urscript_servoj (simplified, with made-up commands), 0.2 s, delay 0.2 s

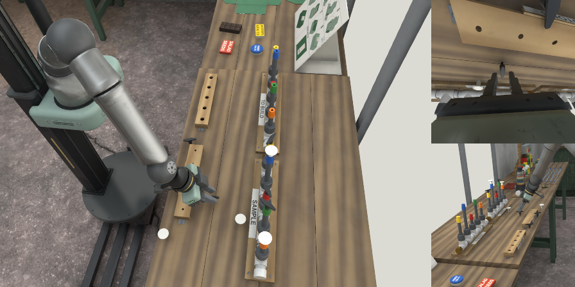R joints 41 48 3 99 61 27 70, 571 -303 45, 51 15 -85, -28 96 0, 25. Torso joints 536. Camera 700 -746 959, -13 57 -81, 99 15 -5
servoj([0.7216, 0.8328, 0.0598, 1.7280, 1.0596, 0.4741, 1.2270])
rq_move(197)
set_torso([0.536])

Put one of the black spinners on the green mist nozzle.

servoj([0.7345, 0.8603, 0.0766, 1.7219, 1.0771, 0.4561, 1.1938])
